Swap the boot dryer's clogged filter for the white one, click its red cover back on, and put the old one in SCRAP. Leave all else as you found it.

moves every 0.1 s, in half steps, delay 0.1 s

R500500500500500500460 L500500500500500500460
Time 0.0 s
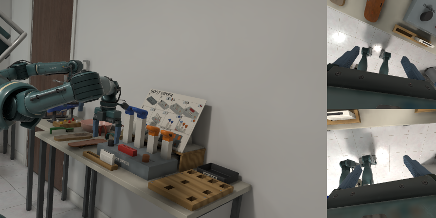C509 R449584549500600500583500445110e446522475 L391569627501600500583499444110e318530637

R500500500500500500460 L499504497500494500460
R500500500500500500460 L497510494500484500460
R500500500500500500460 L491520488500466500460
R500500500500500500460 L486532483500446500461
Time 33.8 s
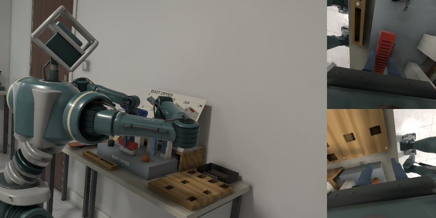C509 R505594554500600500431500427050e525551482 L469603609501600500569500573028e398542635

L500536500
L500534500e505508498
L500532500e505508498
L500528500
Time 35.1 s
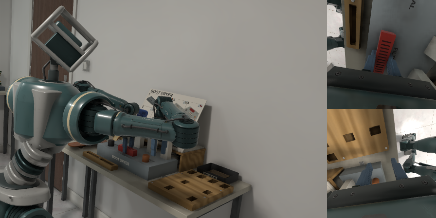C509 R505594554500600500431500427050e525551482 L469612609501600500569499573028e399545635

hold
hold
L500494500500500500523
hold
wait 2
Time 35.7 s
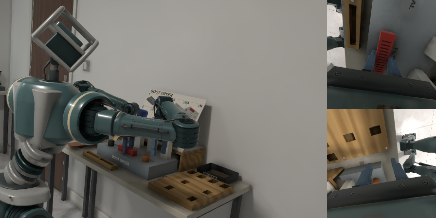C509 R505594554500600500431500427050e525551482 L469612609501600500569499573028e399545635

hold
hold
hold
hold
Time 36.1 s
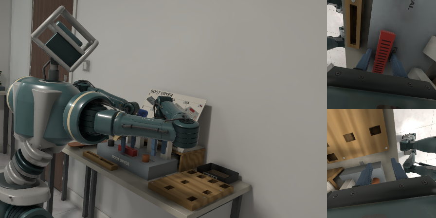C509 R505594554500600500431500427050e525551482 L469611609501600500569499573051e399545635

L498494499
L498480499
L494460498
L485438494
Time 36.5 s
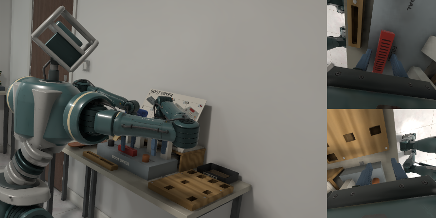C509 R505594554500600500431500427050e525551482 L469608609501600500569499573051e399544635

L465430489500500500519
L436440481
L420450478499500502500
L418454477
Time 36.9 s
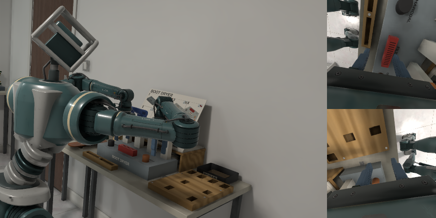C509 R505594554500600500431500427050e525551482 L458595606501600500569499573065e392536637

L432462481
L454476486
L475488493
L490496498
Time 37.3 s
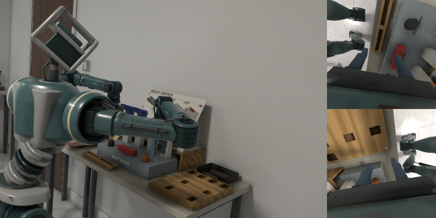C509 R505594554500600500431500427050e525551482 L445587602501600500569499573070e380532640

hold
hold
hold
hold
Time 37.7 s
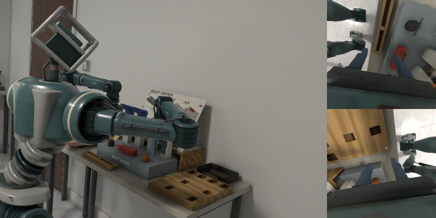C509 R505594554500600500431500427050e525551482 L445587602500600500569500573070e380532640

hold
hold
hold
hold
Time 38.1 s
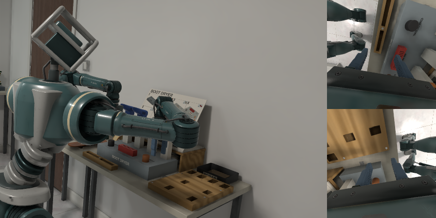C509 R505594554500600500431500427050e525551482 L445587602500600500569500573070e380532640

done
